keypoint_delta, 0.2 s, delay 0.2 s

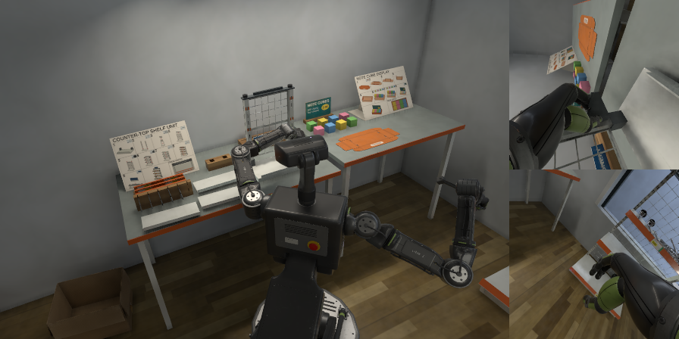R 773 931 1060, 7 100 5, 78 -8 63, 42, tips 15 18 124, 24 75 125, 6 75 125, -10 40 66, -21 39 59. L 163 942 1747, -23 74 63, -94 1 -35, 0, tips 16 -40 124, 23 -54 126, 7 -53 125, -10 -42 56, -22 -42 51. Base. Camera 1798, -4 53 85, 100 7 0

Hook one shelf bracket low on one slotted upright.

R500500500t500499500m500501500r500500500l500500500 L500502500500501499500500499t500501500i500500500m500499500r500500499l501500500 B500500500
